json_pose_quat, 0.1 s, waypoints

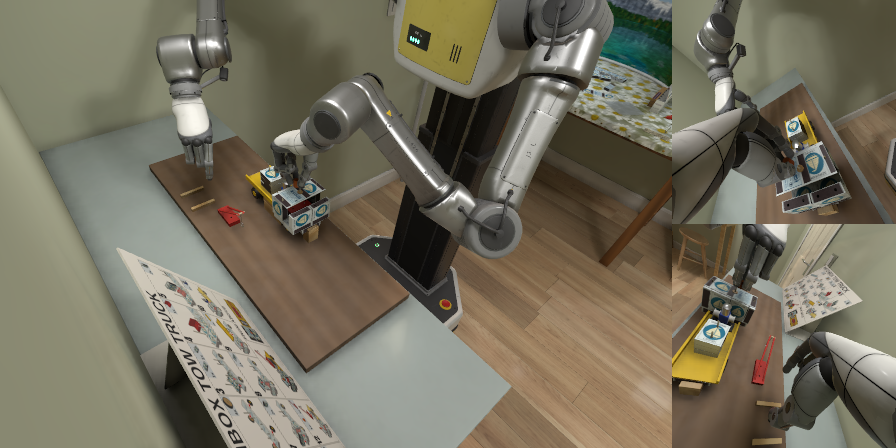R 608 -199 982, -1 0 -100, 38 93 0, 37, tips 13 14 134, 16 88 135, 6 47 80, -11 43 71. L 496 -5 1015, 0 0 -100, -17 99 0, 6, tips 17 -41 135, 26 -64 135, 7 -63 135, -11 -44 64. Base. Camera 879 523 1535, -49 -51 -70, -77 64 7
{"right": {"position": [0.608, -0.199, 0.982], "rotation": [0.003, -0.194, -0.981, 0.001], "gripper": 0.037, "thumb": [0.013, 0.014, 0.134], "index": [0.016, 0.088, 0.135], "middle": [0.006, 0.047, 0.080], "ring": [-0.011, 0.043, 0.071]}, "left": {"position": [0.496, -0.005, 1.015], "rotation": [0.001, -0.086, 0.996, -0.001], "gripper": 0.006, "thumb": [0.017, -0.041, 0.135], "index": [0.026, -0.064, 0.135], "middle": [0.007, -0.063, 0.135], "ring": [-0.011, -0.044, 0.064]}, "base": [0.000, 0.000, 0.000]}

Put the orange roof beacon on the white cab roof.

{"right": {"position": [0.608, -0.198, 0.982], "rotation": [0.002, -0.195, -0.981, 0.001], "gripper": 0.038, "ring": [-0.011, 0.044, 0.070]}, "left": {"position": [0.489, -0.003, 1.012], "rotation": [0.000, -0.086, 0.996, 0.000], "gripper": 0.000, "thumb": [0.018, -0.048, 0.132], "index": [0.025, -0.061, 0.134], "middle": [0.007, -0.060, 0.134]}, "base": [0.001, 0.000, 0.000]}
